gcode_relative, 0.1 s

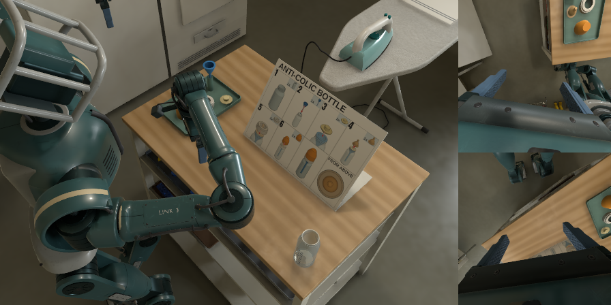R 352 -23 285, 0 0 -100, 0 100 0, 110. L 234 540 348, 0 0 -100, 0 -100 0, 110. Base. Camera 186 -731 1185, 21 57 -80, 94 -35 0

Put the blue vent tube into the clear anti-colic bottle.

M100 (base) 2.4 6.9 -0.3
